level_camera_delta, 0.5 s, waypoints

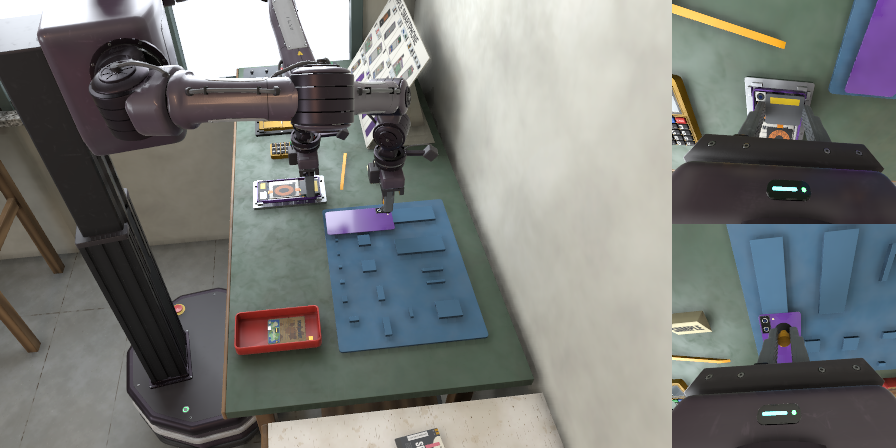R 97 876 903, 0 100 0, 11 0 -99, 16. L -88 913 1013, 0 100 0, 11 0 -99, 52. Base. Camera 947, -2 72 69, 100 2 0

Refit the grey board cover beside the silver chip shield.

R500500500500500500484 L501503500501500500515 B500500500
